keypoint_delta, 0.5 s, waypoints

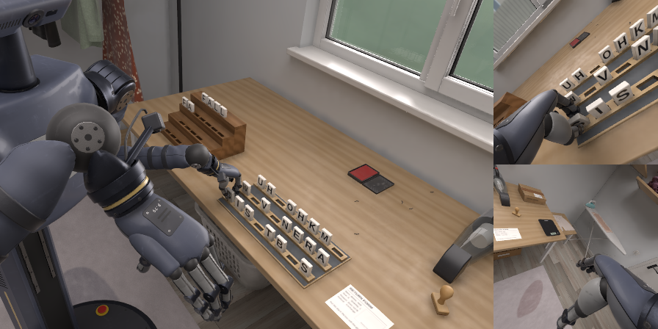R -52 421 328, 0 100 0, 93 0 -36, 96, tips 15 -12 123, 21 106 124, 4 106 125, -13 107 122, -28 104 102. L 7 844 1022, 7 100 4, -80 8 -60, 8, tips 15 -36 124, 24 -58 125, 6 -59 125, -10 -40 64, -21 -39 58. Base. Camera 1646, 4 58 82, 100 -8 0

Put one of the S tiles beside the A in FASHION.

R500500500 L500488500506500504493501495t502487496i499507498m500507497r500500494l501499495 B500500500
